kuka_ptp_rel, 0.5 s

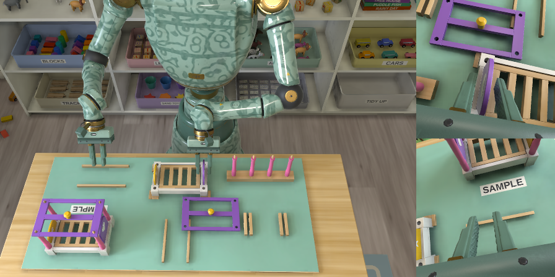R joints 15 30 -15 108 50 -87 -140, 509 -280 150, 57 9 -82, 14 -99 -1, 23. L joints 47 22 -85 101 39 -100 -59, 453 73 89, 58 7 -81, 14 -99 1, 28. Torso joints 383. Base. Camera 1188 224 1273, -59 -11 -80, -15 99 -2

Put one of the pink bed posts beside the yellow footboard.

R: PTP_REL {A1 0.05, A2 0.02, A3 0.03, A4 0.24, A5 0.11, A6 -0.30, A7 0.19}
L: PTP_REL {A1 0.80, A2 3.45, A3 5.51, A4 15.44, A5 12.71, A6 -18.25, A7 6.77}
L: GRIP(32.9)
SET_torso({t1 -1.0})
